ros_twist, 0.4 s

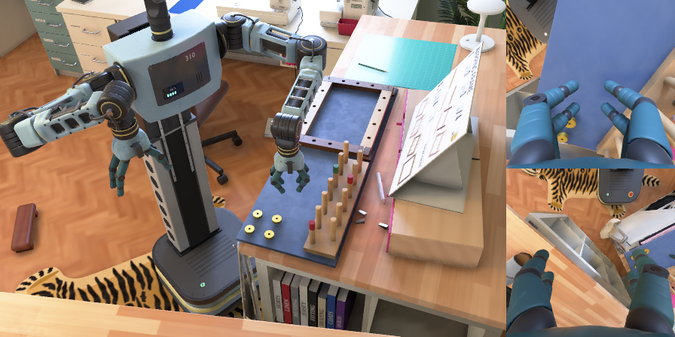R 401 -302 1217, 0 0 -100, 0 100 0, 112, tips 19 -66 131, 19 66 131, -19 66 131, -19 -66 131. L 501 85 987, -1 0 -100, 60 80 0, 34, tips 19 26 131, 19 -24 130, -19 -24 131, -19 24 131. Base. Camera 1314 -574 2049, -61 40 -69, 62 78 -9

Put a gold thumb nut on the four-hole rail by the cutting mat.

right_twist: {linear: {x: 0.000, y: -0.002, z: 0.000}, angular: {x: 0.00, y: 0.00, z: 0.00}}
right_gripper: {position: 0.112}
right_thumb: {thumb_x: 0.000, thumb_y: 0.000, thumb_z: 0.000}
right_index: {index_x: 0.000, index_y: 0.000, index_z: 0.000}
right_middle: {middle_x: 0.000, middle_y: 0.000, middle_z: 0.000}
right_ring: {ring_x: 0.000, ring_y: 0.000, ring_z: 0.000}
left_twist: {linear: {x: 0.111, y: -0.154, z: -0.013}, angular: {x: 0.01, y: -0.01, z: 1.34}}
left_gripper: {position: 0.036}
left_thumb: {thumb_x: 0.000, thumb_y: -0.002, thumb_z: -0.002}
left_index: {index_x: 0.000, index_y: 0.000, index_z: 0.000}
left_middle: {middle_x: 0.000, middle_y: 0.000, middle_z: 0.000}
left_ring: {ring_x: 0.000, ring_y: -0.002, ring_z: 0.003}
cmd_vel: {linear: {x: 0.000, y: 0.000}, angular: {z: 0.000}}
